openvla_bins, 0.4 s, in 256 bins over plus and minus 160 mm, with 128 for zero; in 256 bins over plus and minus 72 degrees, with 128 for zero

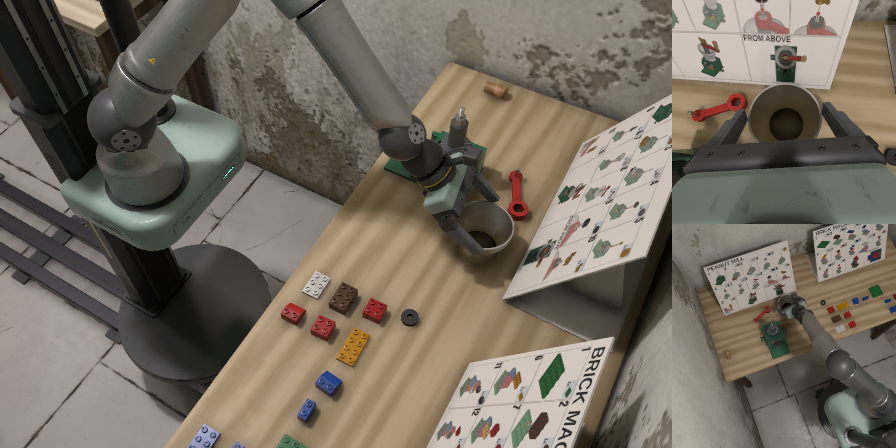R 258 -4 1106, 68 61 41, -36 76 -53, 110. Camera 1765, -3 -58 -82

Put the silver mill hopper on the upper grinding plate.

129 129 128 128 128 128 254
